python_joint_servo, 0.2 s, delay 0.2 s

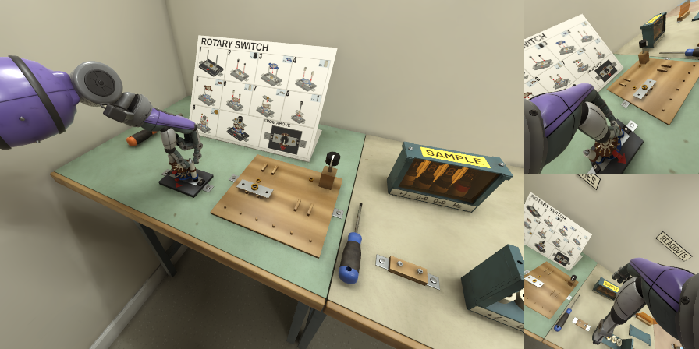R joints 158 28 -65 99 -86 115 -108, 415 -64 425, 0 0 -100, 100 0 0, 96, tips 15 -12 123, 21 106 124, 4 106 125, -13 107 122. L joints 121 87 -94 102 109 -52 -14, 481 363 68, -8 -18 -98, -90 43 -1, 2, tips 16 -35 124, 16 -59 125, 6 -44 66, -10 -42 59. Torso joints 368. Base. Head 25 42. Camera 180 35 396, 67 31 -67, 42 -91 0
right.servo_j([2.755, 0.494, -1.127, 1.731, -1.495, 2.009, -1.889])
right.gripper.move(0.096)
right.move_thumb(0.015, -0.012, 0.123)
right.move_index(0.021, 0.106, 0.124)
right.move_middle(0.004, 0.106, 0.125)
right.move_ring(-0.013, 0.107, 0.122)
left.servo_j([2.120, 1.517, -1.637, 1.779, 1.903, -0.912, -0.244])
left.gripper.move(0.002)
left.move_thumb(0.016, -0.035, 0.124)
left.move_index(0.016, -0.059, 0.125)
left.move_middle(0.006, -0.044, 0.066)
left.move_ring(-0.010, -0.042, 0.059)
torso.move(0.368)
base.move(0.000, 0.000, 0.000)
head.move(0.436, 0.734)

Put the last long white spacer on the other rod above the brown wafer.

left.servo_j([2.118, 1.517, -1.638, 1.779, 1.903, -0.909, -0.245])
left.gripper.move(0.005)
left.move_thumb(0.015, -0.032, 0.124)
left.move_index(0.015, -0.062, 0.125)
left.move_middle(0.006, -0.044, 0.064)
left.move_ring(-0.010, -0.042, 0.057)
